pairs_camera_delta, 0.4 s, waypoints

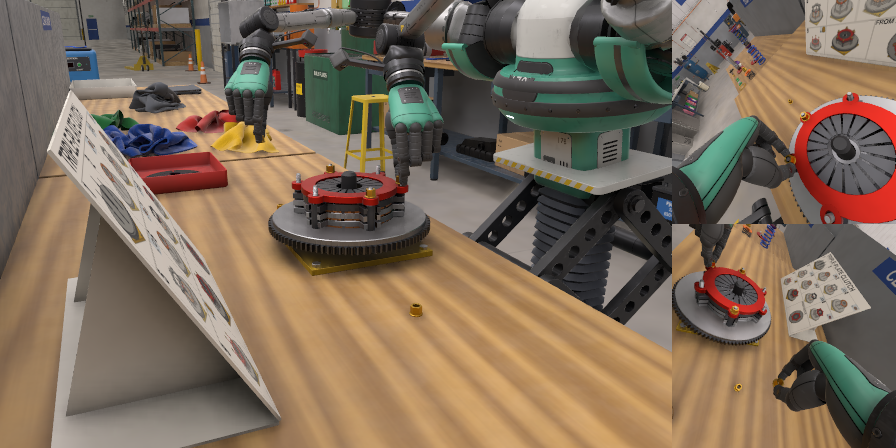R -144 -169 1089, 1 95 32, -10 32 -94, 1, tips 15 36 124, 16 59 126, 6 45 63, -10 43 56, -22 42 51. L 104 -78 903, 1 94 33, -12 -33 94, 3, tips 15 -33 125, 16 -58 126, 6 -44 74, -10 -40 66, -21 -39 59. Base. Camera 342, -1 -95 -32

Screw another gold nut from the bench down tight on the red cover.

R: position x=+13 y=-16 z=+13 rotation rx=+0.0 ry=-15.1 rz=-5.8 grip=-1 thumb thumb_x=+1 thumb_y=+16 thumb_z=-5 index index_x=+3 index_y=-16 index_z=-6 middle middle_x=+0 middle_y=+0 middle_z=+0 ring ring_x=+0 ring_y=+0 ring_z=-1 little little_x=+0 little_y=+0 little_z=+0 | L: position x=+1 y=+1 z=-3 rotation rx=+0.7 ry=+43.3 rz=+15.0 grip=-2 thumb thumb_x=+1 thumb_y=-16 thumb_z=-6 index index_x=+2 index_y=+14 index_z=-6 middle middle_x=+0 middle_y=+0 middle_z=-5 ring ring_x=+0 ring_y=+0 ring_z=-5 little little_x=+1 little_y=+0 little_z=-3 | base forward=+0 left=+0 turn_left=+0.0
